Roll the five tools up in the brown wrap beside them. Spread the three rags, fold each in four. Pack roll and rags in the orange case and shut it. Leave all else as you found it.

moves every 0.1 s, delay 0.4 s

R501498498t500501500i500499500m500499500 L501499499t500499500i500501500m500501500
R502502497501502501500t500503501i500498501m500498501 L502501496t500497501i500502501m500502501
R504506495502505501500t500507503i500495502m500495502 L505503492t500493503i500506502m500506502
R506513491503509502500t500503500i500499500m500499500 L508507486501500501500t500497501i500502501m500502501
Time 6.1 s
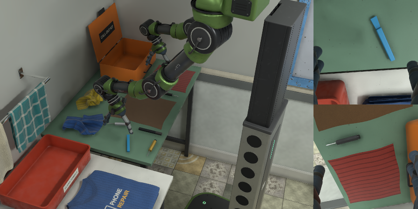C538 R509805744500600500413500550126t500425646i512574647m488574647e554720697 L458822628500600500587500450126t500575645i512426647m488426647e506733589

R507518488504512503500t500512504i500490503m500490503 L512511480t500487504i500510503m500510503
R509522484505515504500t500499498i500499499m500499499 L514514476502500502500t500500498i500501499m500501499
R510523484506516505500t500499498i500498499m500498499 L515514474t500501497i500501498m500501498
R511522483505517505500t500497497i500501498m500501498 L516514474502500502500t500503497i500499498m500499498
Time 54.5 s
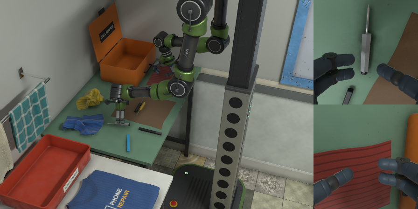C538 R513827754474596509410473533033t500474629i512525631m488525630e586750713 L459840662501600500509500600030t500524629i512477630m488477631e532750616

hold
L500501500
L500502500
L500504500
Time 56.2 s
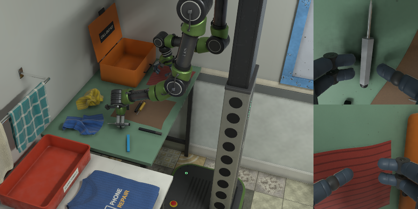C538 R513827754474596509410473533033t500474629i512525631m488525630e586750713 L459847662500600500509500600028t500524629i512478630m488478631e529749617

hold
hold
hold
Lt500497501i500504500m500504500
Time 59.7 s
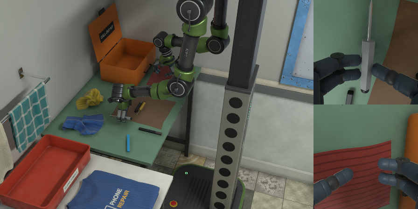C538 R513827754474596509410473533033t500474629i512525631m488525630e586750713 L462840665497600500527501596012t500516628i512486630m488487630e532750617

L512495513500520503500
L512495512500520503500
L513495512500520503500
L513494512500520503500
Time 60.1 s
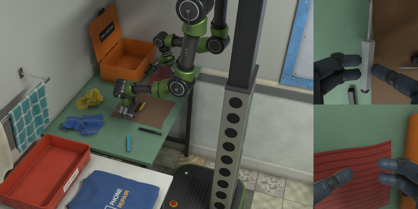C538 R513827754474596509410473533033t500474629i512525631m488525630e586750713 L467838670493600500550504587012t500516628i512486630m488487630e533750617

L513495512499520503500
L512495513499520503500
L512496513499520503500
L512498513499520503500
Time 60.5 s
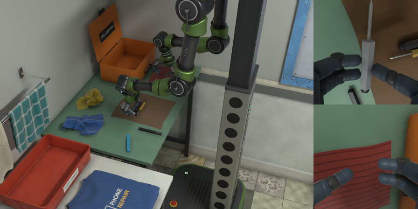C538 R513827754474596509410473533033t500474629i512525631m488525630e586750713 L471837675489599502569506572012t500516628i512486630m488487630e533750618

L512500513498521503500
L512501513498520504500
L512501513497520504500
L512502513497520504500
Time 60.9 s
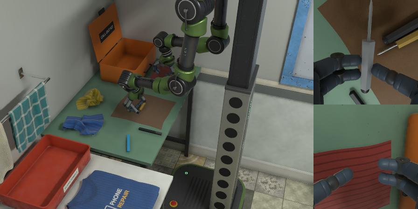C538 R513827754474596509410473533033t500474629i512525631m488525630e586750713 L475835679486599504585510552012t500516628i512486630m488487630e533750619

L512503513497520503500
L512503513497520503500
L511503513497520503500
L511503513497520504500
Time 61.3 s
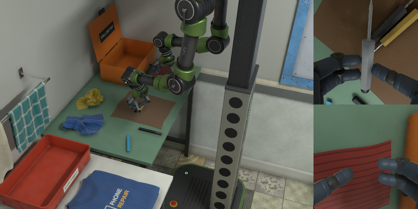C538 R513827754474596509410473533033t500474629i512525631m488525630e586750713 L479836684482598505594515529012t500516628i512486630m488487630e533749620

L512503513497520504500
L512503513497520503500
L511503513497519503500
L509503512497517503500
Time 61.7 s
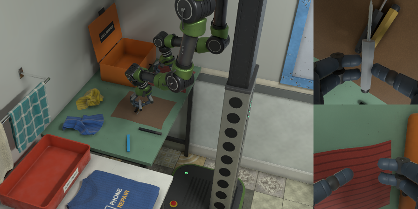C538 R513827754474596509410473533033t500474629i512525631m488525630e586750713 L483837690479598506598521501012t500516628i512486630m488487630e531749625

L509504509497515503500
L506504507498511502500
L504505504499507501500
L501505502500504501500
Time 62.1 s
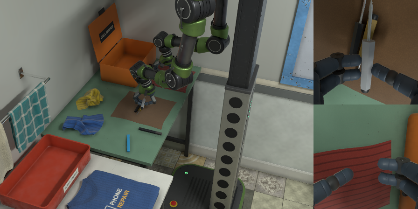C538 R513827754474596509410473533033t500474629i512525631m488525630e586750713 L487838694477597508594524478012t500516628i512486630m488487630e530748628

L500506500
L499506500
L500506500
L499506500
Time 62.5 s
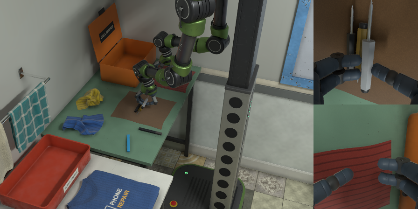C538 R513827754474596509410473533033t500474629i512525631m488525630e586750713 L488840696476597509591526467012t500516628i512486630m488487630e529748631

L499505500
L499505500
hold
L500502499
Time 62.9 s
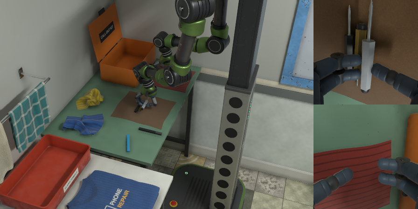C538 R513827754474596509410473533033t500474629i512525631m488525630e586750713 L488842697475597509591526467012t500516628i512486630m488487630e529747632

hold
L501500499
hold
hold
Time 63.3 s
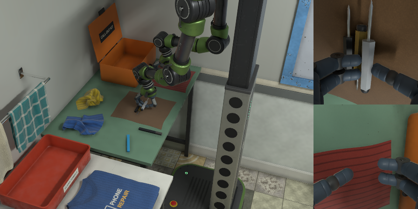C538 R513827754474596509410473533033t500474629i512525631m488525630e586750713 L488844697476597509591526467012t500516628i512486630m488487630e528747633

Lt500499500i500501500m500501500
Lt500499500i500501500m500501500
Lt500502500i500498500m500498500
Lt500503500i500497500m500497500
Lt500504500i500495500m500496500
Lt500506500i500493500m500492500
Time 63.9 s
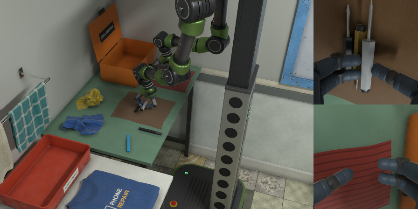C538 R514827754474596509410473533033t500474629i512525631m488525630e586750713 L488844697475597509591526467013t500516629i512486630m488486631e528747633

hold
Lt500503501
Lt500502501
hold
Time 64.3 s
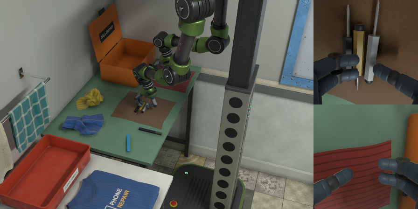C538 R513827754474596509410473533033t500474629i512525631m488525630e586750713 L488844697475597509591526467022t500520629i512481630m488482631e528747633

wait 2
L501497499
L501495499500500499500
L501493499
L501491499499500498500
L501490498499499498500
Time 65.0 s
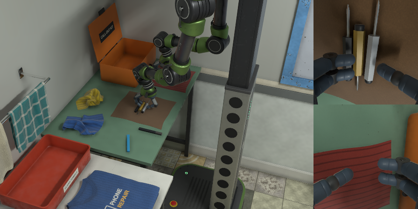C538 R513827754474596509410473533033t500474629i512525631m488525630e586750713 L488844697475597509591526467029t500524630i512477630m488477631e528747633

L501489497500498498500
L502491492500495498500
L502491489501491498500
L503493485501487497500
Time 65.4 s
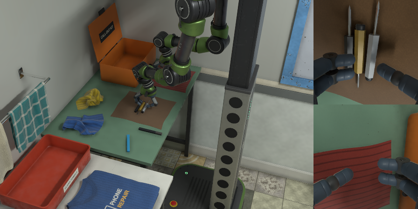C538 R513827754474596509410473533033t500474629i512525631m488525630e586750713 L488842697477597508591524467029t500524630i512477630m488477631e528747633

L503494481502484497500
L503495479502482496500
L503495477503481496500
L503495477503480497500
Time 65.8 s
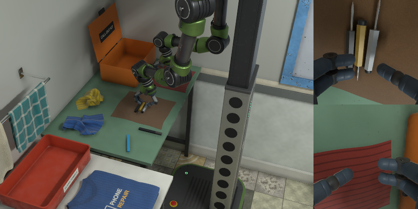C538 R513827754474596509410473533033t500474629i512525631m488525630e586750713 L488839695479597507593522472030t500524630i512477630m488477631e529748630

L503495477503480497500
L504495477502480497500
L504495477502481496500
L504495477502481497500
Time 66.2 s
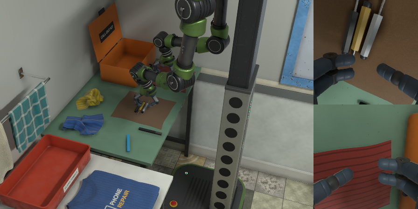C538 R514827754474596509410473533033t500474629i512525631m488525630e586750713 L489837688482598505598518492030t500524630i512477630m488477631e533749623

L503496477502480497500
L504497477502480497500
L504498478502480497500
L505499478502480497500
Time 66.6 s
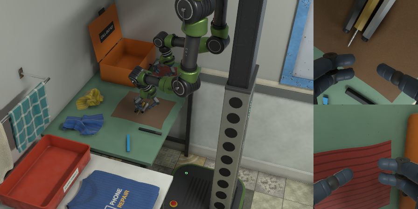C538 R513827754474596509410473533033t500474629i512525631m488525630e586750713 L490835679486599504597513520030t500524630i512477630m488477631e540750614

L506500479501480497500
L506501479500480497500
L506502479500480497500
L506503479500480497500
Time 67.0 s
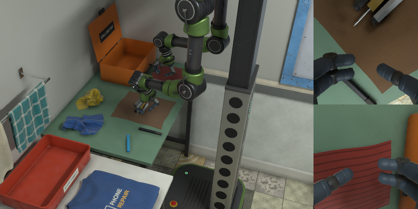C538 R513827754474596509410473533033t500474629i512525631m488525630e586750713 L491834672488599504591509541030t500524630i512477630m488477631e544750610

L507503479500480497500
L506502479500480497500
L506502479500480497500
L506503479500481497500
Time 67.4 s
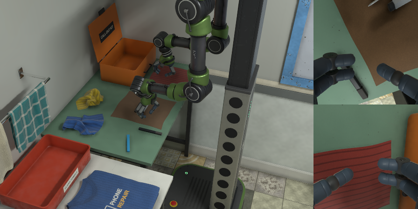C538 R513827754474596509410473533033t500474629i512525631m488525630e585750713 L493835664492600502576505564030t500524630i512477630m488477631e552749605

L507503480500481497500
L506503481500482498500
L505504483500484498500
L504506487500488499500
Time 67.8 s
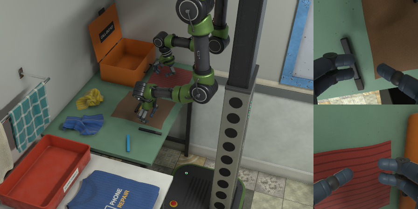C538 R513827754474596509410473533033t500474629i512525631m488525630e585750713 L495836657496600500561502579030t500524630i512477630m488477631e557749604

L503508491500492499500
L502509495
L501509498500498500500
L500508499
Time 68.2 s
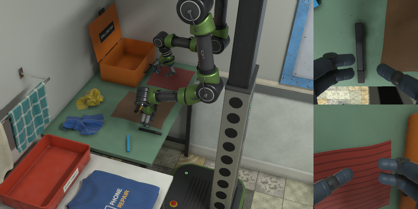C538 R513827754474596509410473533033t500474629i512525631m488525630e585750713 L496837650499600500542500591030t500524630i512477630m488477631e563747604

L500506500
L501503500
L501501500
hold
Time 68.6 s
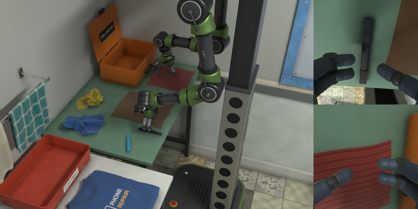C538 R513827754474596509410472533033t500474629i512525631m488525630e585750713 L497840648500600500535500594030t500524630i512477630m488477631e564747604

hold
L501501500
L501502500
L501503500
L500505499
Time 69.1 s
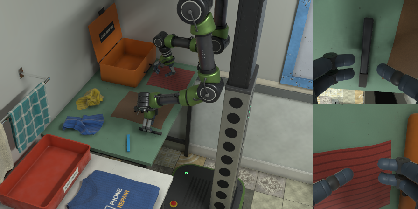C538 R513827754474596509410473533033t500474629i512525631m488525630e585750713 L497842648500600500535500594030t500524630i512477630m488477631e563747604

L500506499
L500506499t500499500
L501506499m500501500
L501506499
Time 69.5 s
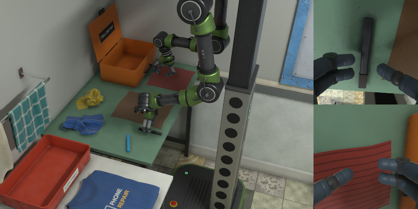C538 R513827754474596509410473533033t500474629i512525631m488525630e585750713 L497843648500600500535500594030t500524630i512477630m488477631e563747604

L501505500
L501505500
L501506500i500501500
L500506499
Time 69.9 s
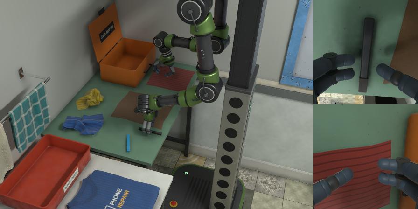C538 R513827754474596509410473533033t500474629i512525631m488525630e585750713 L497845648500600500535500594029t500523630i512477630m488477631e562748605

L500506500
L500505500
L501505500
L501503499
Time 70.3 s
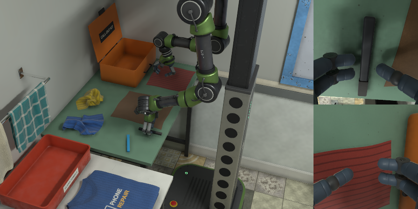C538 R513827754474596509410473533033t500474629i512525631m488525630e585750713 L497847648500600500535500594028t500523630i512478630m488478631e561748605

L501502499
hold
hold
Lt500496500i500504500m500505500
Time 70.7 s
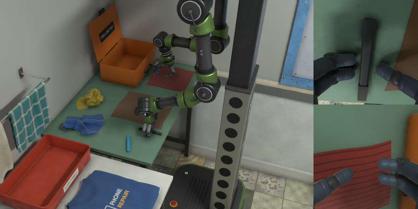C538 R514827754474596509410472533033t500474629i512525631m488525630e585750713 L497849648500600500535500594027t500523629i512478630m488478631e560748606

hold
Lt500496501i500504501m500505500
Lt500496501i500504501m500505500
Lt500496501i500505500m500505500
Lt500496501i500505500m500505500
Lt500496501i500505500m500505500
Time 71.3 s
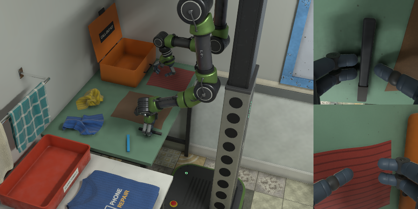C538 R514827754474596509410472533033t500474629i512525631m488525630e585750713 L497849648500600500535500594021t500520629i512481630m488482631e560748606

Lt500501501i500505500m500501500
Lt500499499i500501499m500501499
Lt500497498i500502498m500502498
Li500501498
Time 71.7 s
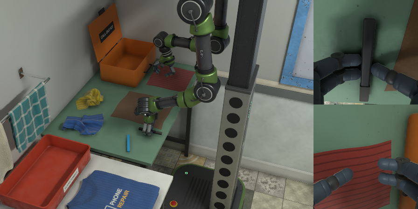C538 R514827754474596509410472533033t500474629i512525631m488525630e585750713 L497849648500600500535500594012t500516629i512486631m488487631e560748606

Li500502499
hold
hold
L501500499
L501498499
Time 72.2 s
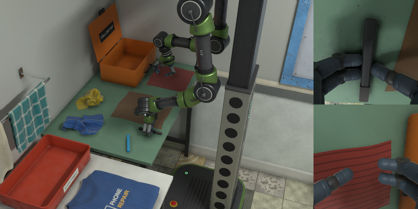C538 R513827754474596509410473533033t500474629i512525631m488525630e585750713 L497849648500600500535500594011t500515628i512487630m488488630e560748606

L501494499
L501491499
L501490499
L501490500
L500490500
L501490500
L500490501500501500500
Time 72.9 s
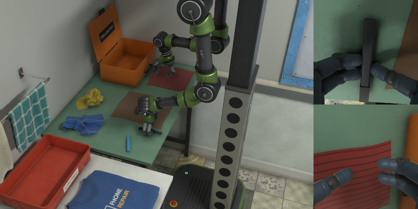C538 R513827754474596509410473533033t500474629i512525631m488525630e585750713 L497848648500600500535500594010t500515629i512487631m488488630e561748605

L500490504500503500500
L498490508500507501500
L497491513500511501500
L496491517500515502500
